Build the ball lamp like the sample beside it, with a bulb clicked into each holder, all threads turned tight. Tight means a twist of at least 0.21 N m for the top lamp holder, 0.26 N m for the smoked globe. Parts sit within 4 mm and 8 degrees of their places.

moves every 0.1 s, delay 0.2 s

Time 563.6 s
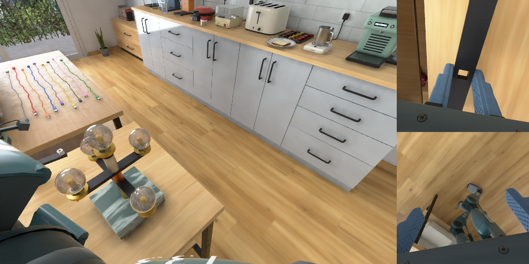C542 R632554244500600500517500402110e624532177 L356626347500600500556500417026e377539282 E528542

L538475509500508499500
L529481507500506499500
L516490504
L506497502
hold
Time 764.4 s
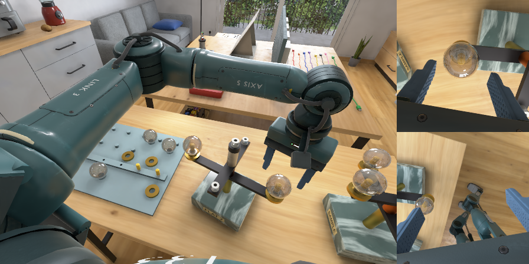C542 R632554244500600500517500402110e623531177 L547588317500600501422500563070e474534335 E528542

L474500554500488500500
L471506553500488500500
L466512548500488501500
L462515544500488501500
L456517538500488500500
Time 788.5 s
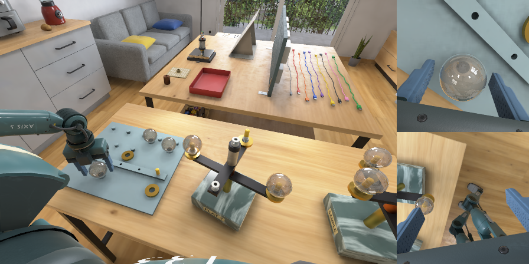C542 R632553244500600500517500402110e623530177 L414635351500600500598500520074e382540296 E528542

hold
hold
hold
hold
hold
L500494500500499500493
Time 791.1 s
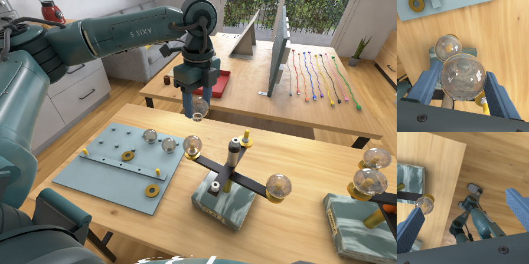C542 R632553244500600500517500402110e623530177 L503573355500600500566501575057e428531334 E528542

L556500479500489499500
L548504479500491499500
L538506481500493500500
L524505487500496500500
L510503494
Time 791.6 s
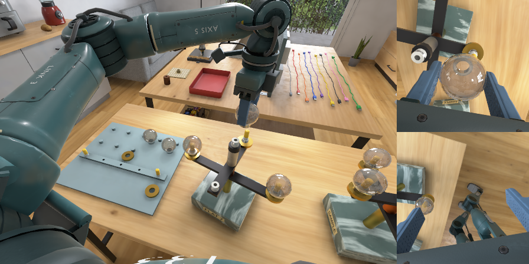C542 R632553244500600500517500402110e623530177 L532572345500600500551500586057e455528337 E528542

hold
hold
hold
hold
L497503508
L495508516
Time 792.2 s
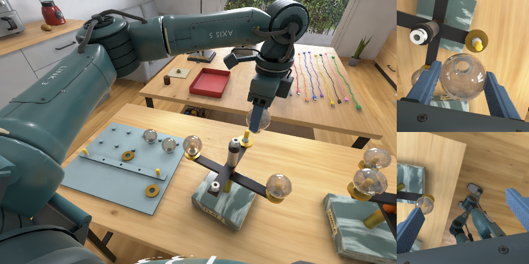C542 R632553244500600500517500402110e623530177 L536573342500600500549500587057e462528337 E528542

L494513519
L495516516
L497519509
L499522502
L500522500
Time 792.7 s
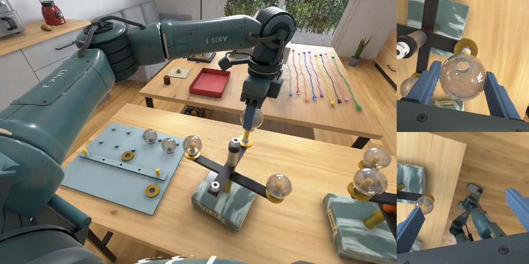C542 R632553244500600500517500402110e623530177 L534578349500600500549500587057e460531337 E528542

L500519500e498504500
L500513500e498502500
L501506500
L500504499
L500504500
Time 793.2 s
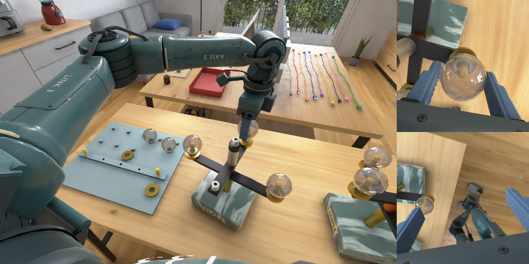C542 R632553244500600500517500402110e623530177 L534588350500600500549500587057e459534338 E528542

hold
hold
L500502499500506500500
L500501499500516500500
L500501499500532500500
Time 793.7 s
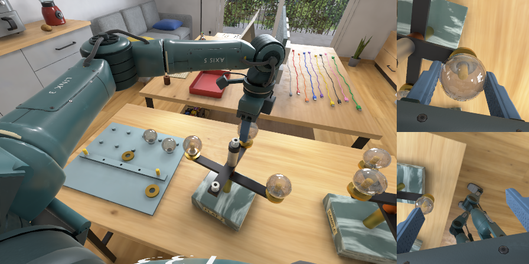C542 R632553244500600500517500402110e623531177 L534589350500600500550500587057e460535338 E528542

L499501499500546500500
L499501499500553500500
L499501499500552500500
L500501499500540500500
L500501499500526500500
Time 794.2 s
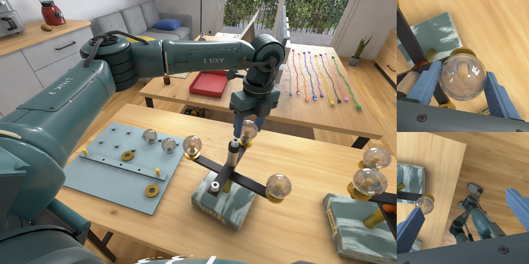C542 R632553244500600500517500402110e623531177 L534589350500600500595500532057e459536338 E528542

L500501499500520500500
L499501499500519500500
L499501499499518500500
L499501499499520500500
L499501499500533500500
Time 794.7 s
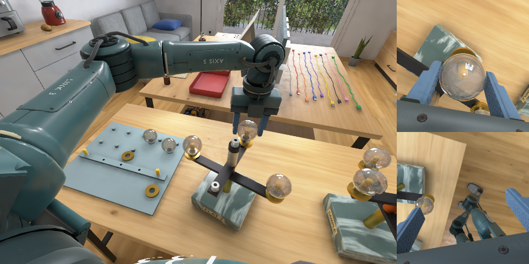C542 R632553244500600500517500402110e623531177 L534589350500600501599500485057e459536338 E528542

L499501500500546500500
L499501500500553500500
L499501500500554500500
L499501500500554500500
L499500500500554500500
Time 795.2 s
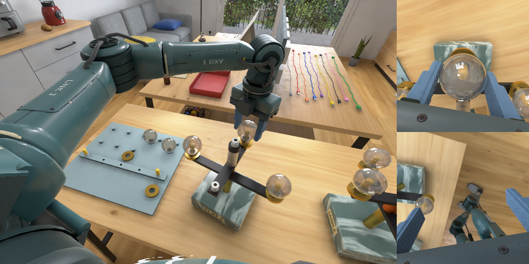C542 R632553244500600500517500402110e623530177 L534589350500600501562500422057e459537338 E528542

L499500500500554500500
L499500500500554500500
L499500500500554500500
L499500500500554500500
L500500500500554500500
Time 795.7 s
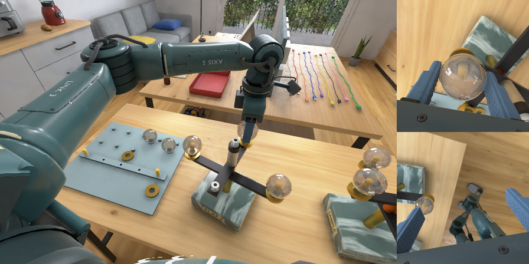C542 R632553244500600500517500402110e623531177 L534589350501600500467501406057e459537338 E528542

L500500500500554500500e502498500
L500500500500555500500
L500500500500555500500
L500499500500554500500
L500499500501554500500
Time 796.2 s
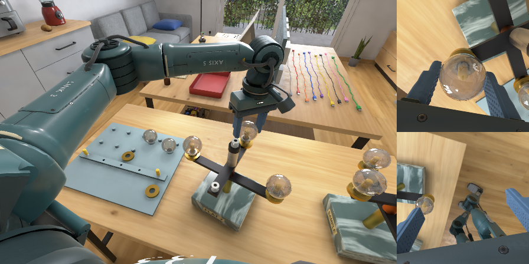C542 R632554244500600500517500402110e623531177 L534590350500600500402500478057e459537338 E528542

L500498500501554500500
L500497500500550500500
L500497500500532500500
L500497500500512500500
hold
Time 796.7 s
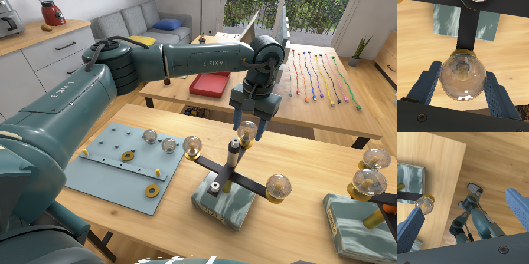C542 R632554244500600500517500402110e623531176 L534590350500600500425500566057e459538338 E528542

hold
L500498500500493500510
L500500500500484500509
L499502499500469500500
L499502499500455500500
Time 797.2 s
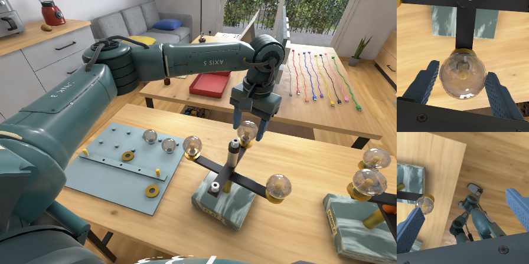C542 R632554244500600500517500402110e623531176 L534589350500600500423500564066e459538338 E528542

L499501500500448500500
Re500500501 L500500500500446500500e500497500
L500500500499446500500
L500500500499447500500
L500500500500447500500
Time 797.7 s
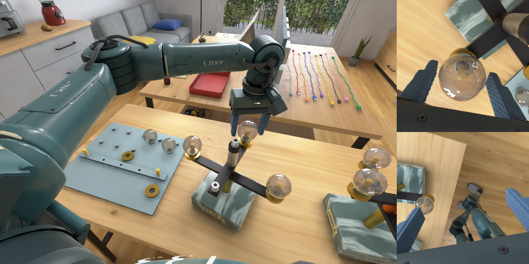C542 R632553244500600500517500402110e623530177 L534589350500600501402500483066e459537338 E528542

L500500500500447500500
L500500500500447500500
L500500500500446500500
L500500500500446500500
L500500500500447500500
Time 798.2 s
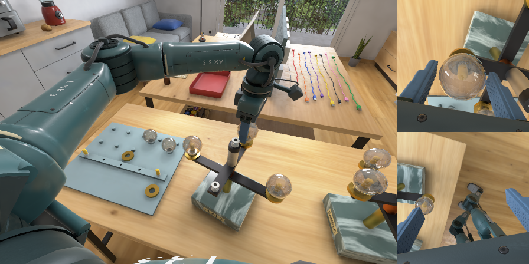C542 R632553244500600500517500402110e623530177 L534589350500600500461500408066e459537338 E528542

L500500500500447500500e501496500
L500500500500446500500
L500500500500446500500
L500500500500447500500
L500500500500447500500
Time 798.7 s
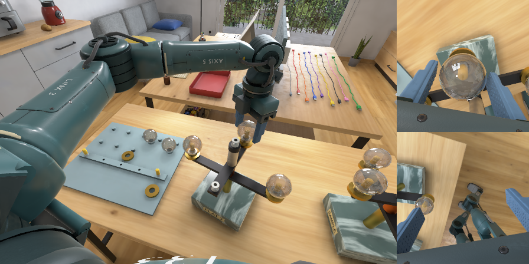C542 R632553244500600500517500402110e623530177 L534589350501600500556500417066e459536338 E528542

L500500500500447500500
L500500500499447500500
L500500500499446500500
L500500500500446501500
L500500500500447501500
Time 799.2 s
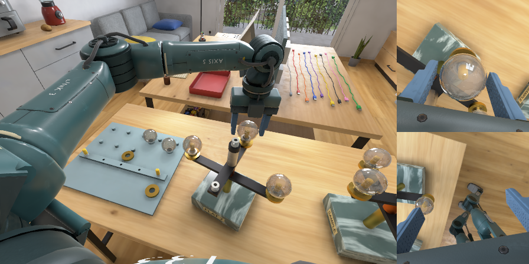C542 R632553244500600500517500402110e623530177 L534589350501600500600499502066e459536338 E528542

L500500500500447500500
L500500500500450500500e500497500
L500500500500469500500
L500500500500489500500
hold
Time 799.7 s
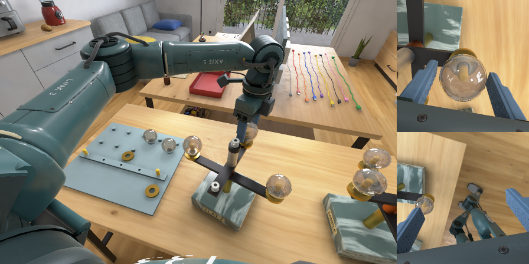C542 R632554244500600500517500402110e623531176 L534590350500600500557500582066e459537338 E528542

hold
L500500500500507500488
L500500500500516500500
L500500500500532500500
L500500499500546500500
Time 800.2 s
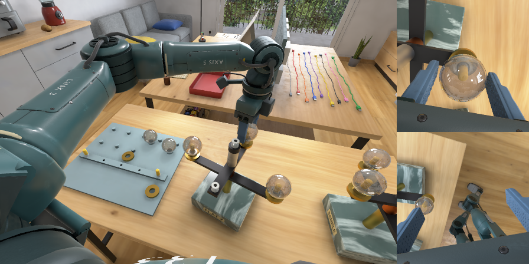C542 R632554244500600500517500402110e623531176 L534590350500600500560500580059e459536338 E528542

L500500499500552500496
L500500499500554500500
L500500499500554500500
L500500499500554500500
L500500499500554500500
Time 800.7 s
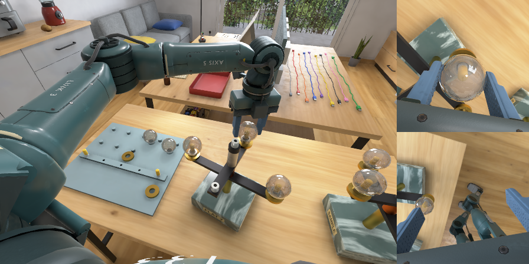C542 R632554244500600500517500402110e623531176 L534590350500600500600500506056e459537338 E528542

L499500499500554500500
L499500499500554500500
L499500499500554500500
L499500499500554500500
L499500499500554500500
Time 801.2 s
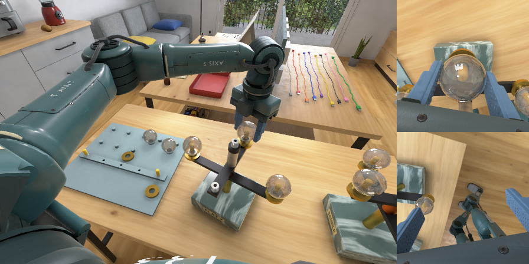C542 R632554244500600500517500402110e623531176 L534590350500600501558500419056e459537338 E528542

L499500499500553500500
L499500499500553500500
L499500500500554501500
L499500500500554501500
L499500500500554500500
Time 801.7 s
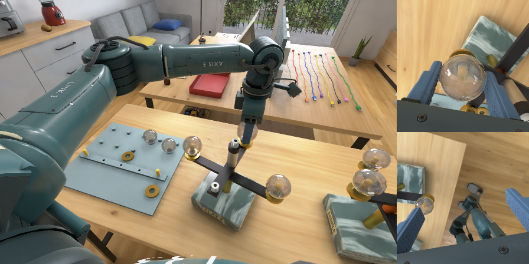C542 R632554244500600500517500402110e623531176 L534590350501600500463501407056e459538338 E528542

L499500500500554500500
L499500500500554500500
L499500500500554500500
L499500500500554500500
L500500500500553500500
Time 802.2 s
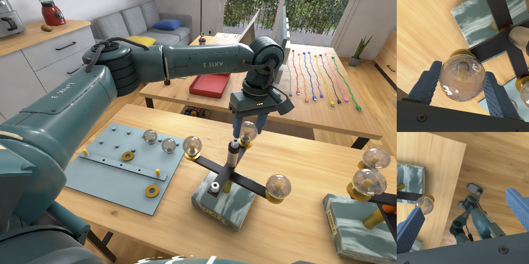C542 R632554244500600500517500402110e623531176 L534590350500600500402500481056e459538338 E528542

L500500500500553500500
L500500500500550500500
L500500500500532500500
L500500500500512500500
hold
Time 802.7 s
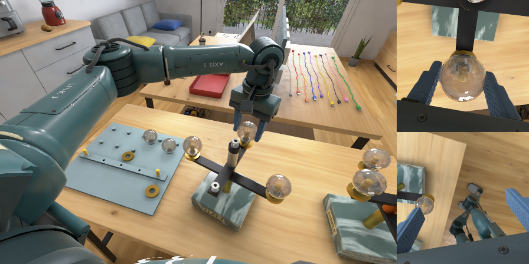C542 R632554244500600500517500402110e623531176 L534590350500600500427500568056e459539338 E528542

hold
Re500500501 L500500500500493500510e499496500
L500500500500484500500
L500500500500468500500
L500500500500454500500
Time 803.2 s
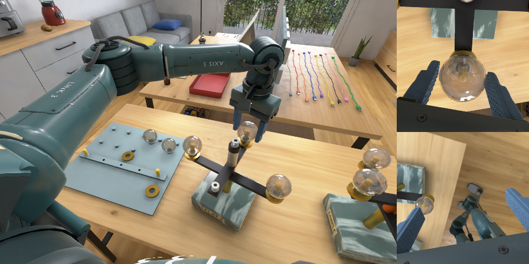C542 R632553244500600500517500402110e623530176 L534590350500600500425500566065e459538338 E528542

L500500500500448500500
L500500500500447500500
L500500500500446500500
L500500500500446500500
L500500500500446500500
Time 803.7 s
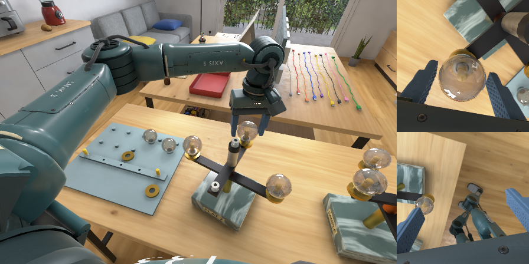C542 R632553244500600500517500402110e623530177 L534590350500600500401500485066e459537338 E528542

L500500500500446500500
L500500500500447500500
L500500500500447500500
L500500500500446500500e500497500
L500500500500446500500
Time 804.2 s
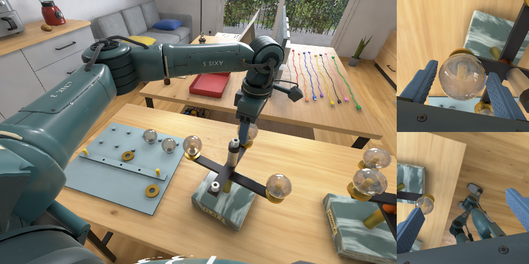C542 R632553244500600500517500402110e623530177 L534590350500600500459500409066e459538338 E528542

L500500500500446500500
L500500500500446500500
L500500500500447500500
L500500500500447500500
L500500500500446500500
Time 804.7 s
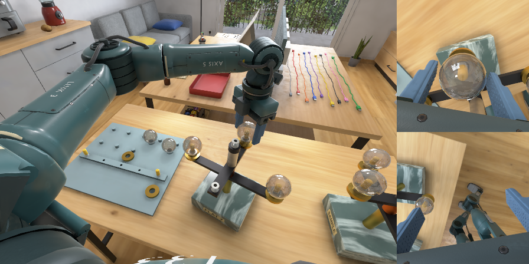C542 R632554244500600500517500402110e623531176 L534590350500600500555500417066e459538338 E528542

L500500500500446500500e501497500
L500500500500446500500
L500500500500446500500
L500500500500447500500
L500500500499447500500
